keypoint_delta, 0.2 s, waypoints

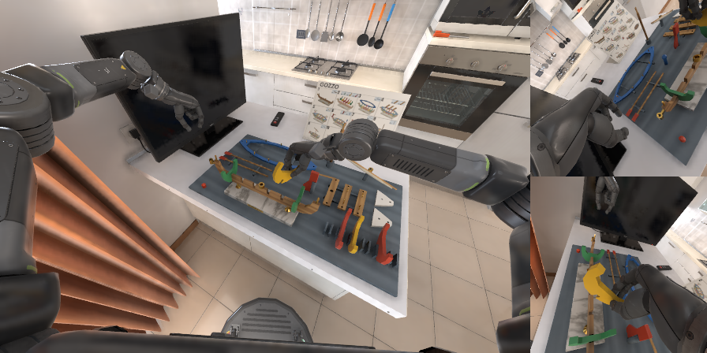R 83 402 396, -28 96 -4, -54 -12 83, 6, tips 16 35 125, 24 55 126, 6 56 125, -10 43 56, -22 42 51. L -260 348 576, 1 100 0, -83 1 -55, 13, tips 15 -27 124, 16 -67 126, 6 -43 74, -10 -40 66, -22 -39 60. Base. Head 3 47. Camera 1482, 0 73 68, 100 0 0

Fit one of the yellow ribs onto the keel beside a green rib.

R474509487541506529541508514t502510497i498494498m499496498r500499500l500500500 L500500500t500500500i500500500m500500499r500500500l500500500 B500500500 E500500
